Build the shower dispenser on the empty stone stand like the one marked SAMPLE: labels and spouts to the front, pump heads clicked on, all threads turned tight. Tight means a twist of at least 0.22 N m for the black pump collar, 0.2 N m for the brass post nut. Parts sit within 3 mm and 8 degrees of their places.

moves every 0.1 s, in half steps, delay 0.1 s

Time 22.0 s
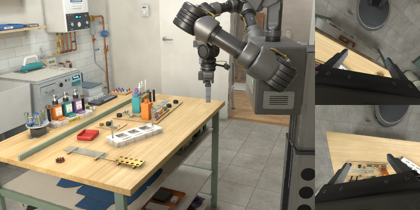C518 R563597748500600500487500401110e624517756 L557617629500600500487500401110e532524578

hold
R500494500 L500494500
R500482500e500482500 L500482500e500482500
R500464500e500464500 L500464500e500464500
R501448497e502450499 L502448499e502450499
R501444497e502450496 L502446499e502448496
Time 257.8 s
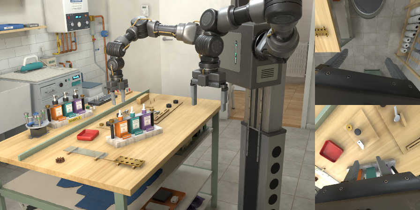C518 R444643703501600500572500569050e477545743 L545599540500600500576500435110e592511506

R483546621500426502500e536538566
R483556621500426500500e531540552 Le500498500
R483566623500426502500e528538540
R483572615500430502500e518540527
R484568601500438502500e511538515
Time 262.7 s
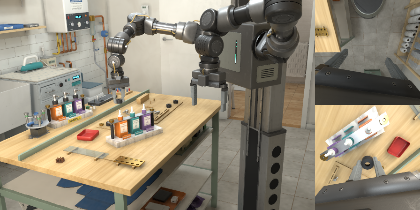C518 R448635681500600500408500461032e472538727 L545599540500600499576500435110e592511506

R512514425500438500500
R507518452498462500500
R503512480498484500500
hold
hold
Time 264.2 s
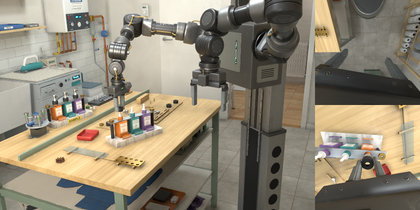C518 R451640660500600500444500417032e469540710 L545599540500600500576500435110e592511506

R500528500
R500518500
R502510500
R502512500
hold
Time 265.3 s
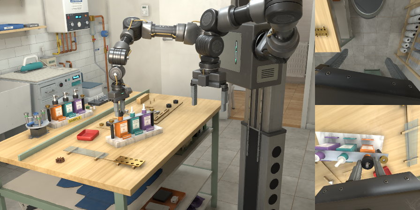C518 R451645660500600500444500417032e468543709 L545599539500600500576500435110e592511506

R504502502
hold
hold
R502502500
R500502500
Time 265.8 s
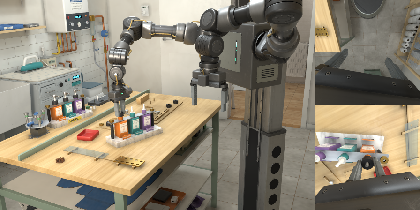C518 R451645660500600500444500417032e468543710 L545599539500600500576500435110e592511506

R498502500
R498504500
hold
R500502500
hold
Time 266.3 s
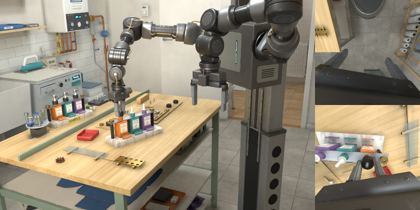C518 R451645660500600500444500417032e468543709 L545599540500600500576500435110e592511506

hold
hold
R498502500
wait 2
R500504498
hold
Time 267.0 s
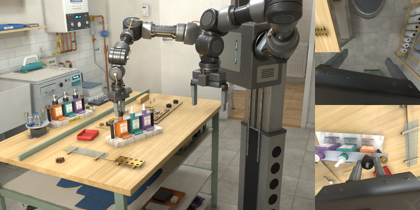C518 R451645660500600500444500417032e468543709 L545599540500600500576500435110e592511506

R502502498
R502502500
hold
R502502502
hold
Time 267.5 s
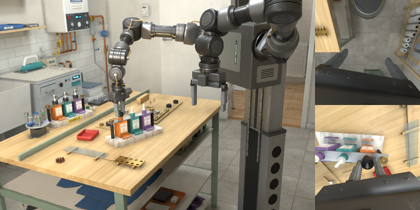C518 R451646660500600500444500417032e468543709 L545599539500600500576500435110e592511506

R502502504
hold
R498502502
R496502500
R496502498
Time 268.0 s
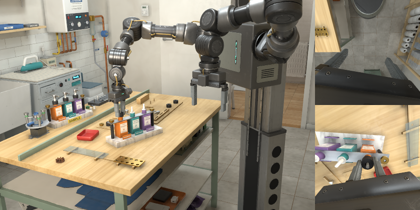C518 R451646660500600500444500417032e468544710 L545599540500600500576500435110e592511506

R498502498
R500502498
hold
hold
hold
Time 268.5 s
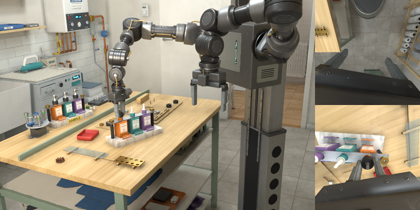C518 R451647660500600500444500417032e468544709 L545599540500600500576500435110e592511506

hold
R502502500500548500500
R500504500500598500500
R500506500500626500500
R500502500500628500500
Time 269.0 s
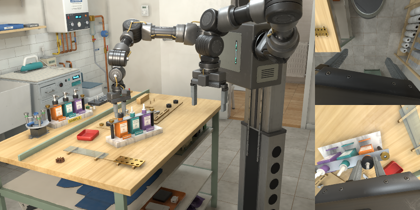C518 R451647660500600500415500447032e468546710 L545599540500600500576500435110e592511506

R500502500500626500500
R498502500500626500500e500520508
R498502500500628500500
R500502500500628500500
R500502500500628500500
